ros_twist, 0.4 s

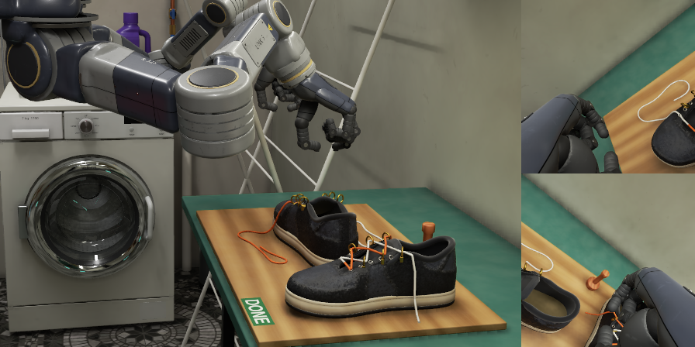R 505 -160 226, 0 0 -100, 100 0 0, 9, tips 17 30 106, 18 64 108, 6 43 74, -10 40 66, -22 39 59. L 505 139 237, 0 0 -100, -100 0 0, 9, tips 18 -30 107, 18 -64 108, 6 -43 74, -10 -40 66, -21 -39 60. Base. Camera 113 -1384 526, 22 94 -25, 98 -22 3

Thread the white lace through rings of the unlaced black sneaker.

right_twist: {linear: {x: 0.119, y: 0.082, z: -0.086}, angular: {x: 0.02, y: 0.05, z: 0.10}}
right_gripper: {position: 0.009}
right_thumb: {thumb_x: 0.000, thumb_y: 0.000, thumb_z: 0.000}
right_index: {index_x: 0.000, index_y: 0.000, index_z: 0.000}
right_middle: {middle_x: 0.000, middle_y: 0.000, middle_z: 0.000}
right_ring: {ring_x: 0.000, ring_y: 0.000, ring_z: 0.000}
right_little: {little_x: 0.000, little_y: 0.000, little_z: 0.000}
left_twist: {linear: {x: 0.006, y: -0.005, z: 0.004}, angular: {x: 0.42, y: -0.34, z: -0.50}}
left_gripper: {position: 0.009}
left_thumb: {thumb_x: 0.000, thumb_y: 0.000, thumb_z: 0.000}
left_index: {index_x: 0.000, index_y: 0.000, index_z: 0.000}
left_middle: {middle_x: 0.000, middle_y: 0.000, middle_z: 0.000}
left_ring: {ring_x: 0.000, ring_y: 0.000, ring_z: 0.000}
left_little: {little_x: 0.000, little_y: 0.000, little_z: 0.000}
cmd_vel: {linear: {x: 0.000, y: 0.000}, angular: {z: 0.000}}
